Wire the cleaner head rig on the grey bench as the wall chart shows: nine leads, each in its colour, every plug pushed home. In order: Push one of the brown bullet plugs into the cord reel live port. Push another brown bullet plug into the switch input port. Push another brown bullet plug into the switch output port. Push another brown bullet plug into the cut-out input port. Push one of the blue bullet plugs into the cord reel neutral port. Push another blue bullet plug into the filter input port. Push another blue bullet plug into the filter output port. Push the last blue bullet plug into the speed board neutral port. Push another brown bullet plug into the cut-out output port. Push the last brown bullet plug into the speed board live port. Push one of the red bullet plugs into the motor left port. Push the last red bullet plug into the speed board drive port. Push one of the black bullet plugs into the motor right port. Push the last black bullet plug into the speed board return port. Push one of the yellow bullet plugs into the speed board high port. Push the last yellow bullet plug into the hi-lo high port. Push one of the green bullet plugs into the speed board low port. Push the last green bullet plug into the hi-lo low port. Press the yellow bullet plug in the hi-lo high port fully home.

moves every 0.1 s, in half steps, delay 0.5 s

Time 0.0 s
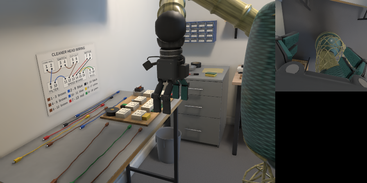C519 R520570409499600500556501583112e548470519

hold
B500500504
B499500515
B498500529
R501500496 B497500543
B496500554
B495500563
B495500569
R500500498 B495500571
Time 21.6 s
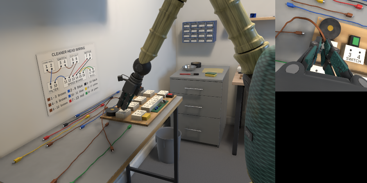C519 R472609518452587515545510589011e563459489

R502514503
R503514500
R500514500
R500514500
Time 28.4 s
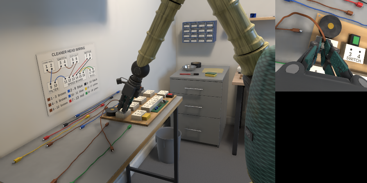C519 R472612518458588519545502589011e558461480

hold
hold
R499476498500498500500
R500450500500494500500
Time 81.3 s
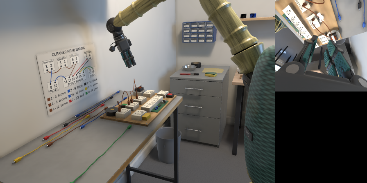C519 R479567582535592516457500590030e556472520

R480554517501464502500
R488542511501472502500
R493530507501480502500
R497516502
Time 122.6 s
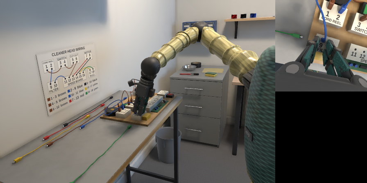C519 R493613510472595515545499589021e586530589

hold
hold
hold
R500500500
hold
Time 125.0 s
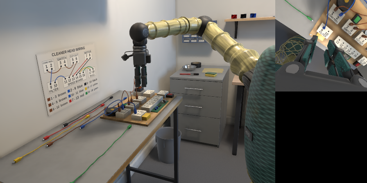C519 R497575511505600500505500600030e589520585

R474494553511460468500e457436439
R471494557513456476500e470438443
R472498564510452486500e487446453
R473500570507450493500e505452465
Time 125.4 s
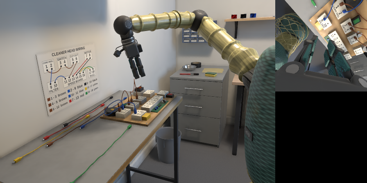C519 R494567517530595507476500597030e578512577

R475500572503450498500e516462477
R476500563503452500500e519482496
R478500555501458502500e518504512
R481506543501464502500e514512517
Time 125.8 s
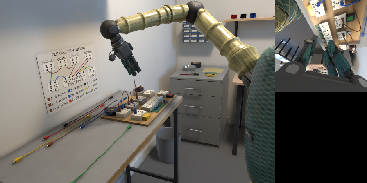C519 R488567530541587526446501584030e572500566

R486510532501470502500e513514518
R492508520503478500500
R497508510503484500500
R498506504
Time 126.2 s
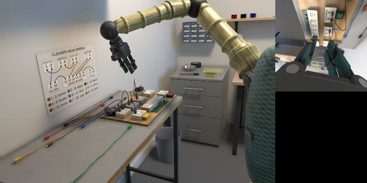C519 R483567544531587539420501560030e575496565

hold
hold
hold
R494498519506500498500
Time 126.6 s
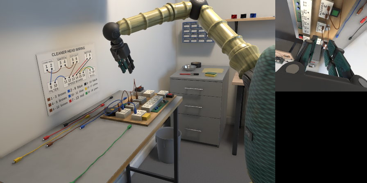C519 R480569549523586545411500545030e577498568

R487496544511502495500
R477496565516502491500e477484474
R473496583522502489500e467472460
R470496590524504488500e458464447
R469498595525504487500e450470442
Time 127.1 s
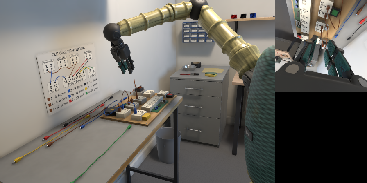C519 R480569550523586546410500545030e577498567

R468508593527502486500e445494456
R468522591528502488500e438516470
R475554569530502487500e430530476
R482582544528502485500e421540475
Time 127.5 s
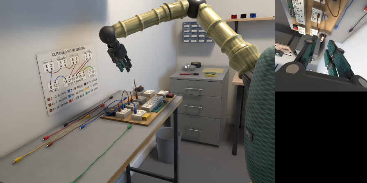C519 R475568566530578556412501547030e570493559

R488600518527502486500e419546471
R493608500525502487500e413542453
R498610494522502487500e411540443
R501602494518500490500e427546459
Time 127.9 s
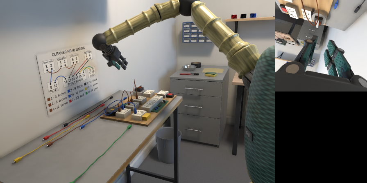C519 R468572586539562568413500550030e556495552

R504590502511500495500e452548485
R506574508e471544501
R506554508e485530506
R506536505500498500500e492520506
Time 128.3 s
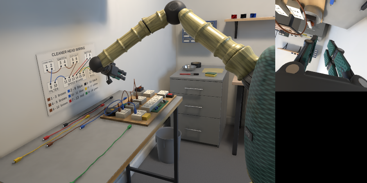C519 R466594590547543577415500552030e537505542

R505516504e496510505
hold
R502498499
hold
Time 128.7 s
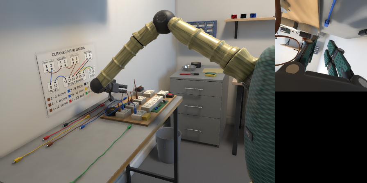C519 R467613591549536579415500552030e529515541

hold
hold
R499512498500498500490
R500522497
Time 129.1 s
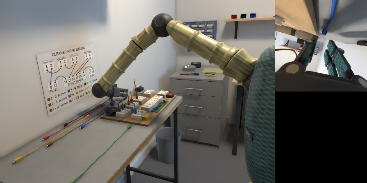C519 R467617592548536580414500552030e528516541

R500524497502498499500
R500520497
R502512499500498500500
hold
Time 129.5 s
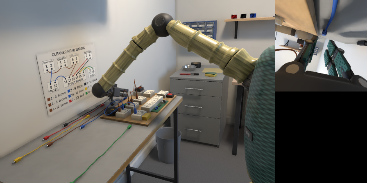C519 R467618592548536580414500551029e528516541

R500504500498500501480
hold
hold
hold
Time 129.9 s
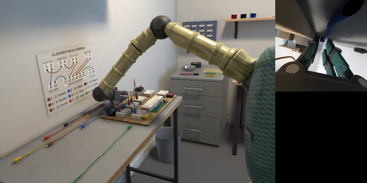C519 R467621591547535581413500550020e526518540

hold
hold
R503480500494500502500e520484515
R505452504487500506500e544464528
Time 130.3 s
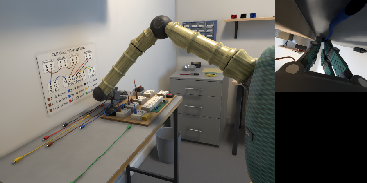C519 R467622592547535581413499550011e526518540

R508422514478500513500e572444543
R508408526470500516500e595440555
R512406541462500522500e616452575
R514412554455500527500e629470586
R515416560452502529500e627490587
R517416559454502528500e617506579
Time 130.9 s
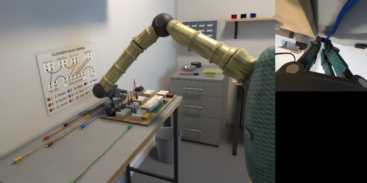C519 R468615593545542579413500550011e536511546

R517420559456508528500e600520569
R517424556456514528500e580530559
R516428555459518529500e566532549
R517430552460520530500e557534543
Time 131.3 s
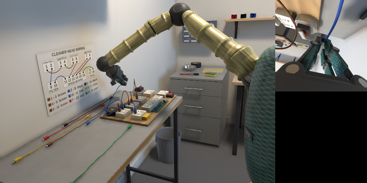C519 R470595602535572561413500550011e562504564

R517432549461522532500e548534537
R513436547461522532500e542536532
R507446541464522533500e536540531
R501462529468522535500e539546534
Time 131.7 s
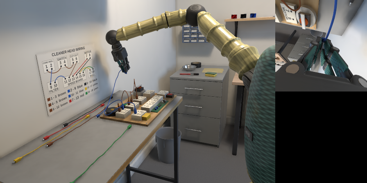C519 R474578615519594529417499556011e581509577

R504484485473524531500e565568544
R513500439478524528500e592582550
R519506406485526520500e591600549
R521506377492528510500e567618543
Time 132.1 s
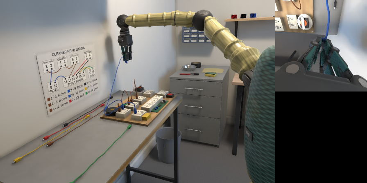C519 R477564627497600498428499569011e591517585

R522508357498528504500e544622535
R524506346500530500500e524608524
R531504342499534498500e520580515
R528506338499534498500
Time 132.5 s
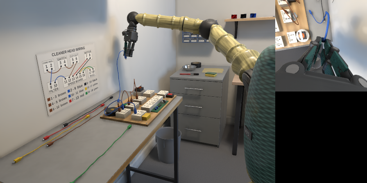C519 R479562622473595482442499582011e608534595

R526506335500532497500
R523510337500534497500
R520514341499534498500
R521516346499532498500
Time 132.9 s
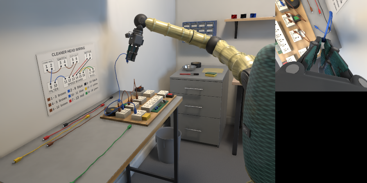C519 R484565595466593488463499593011e615555600

R522518355499532498500
R523522362497534500500
R520540379497536500500e468460486
R517576412496538498500
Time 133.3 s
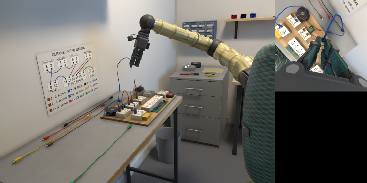C519 R491566562464593498490498599011e614550599

R511610453494538499500
R505622482496532501500
R501608487499522498500
R501590487500512500500e476520500
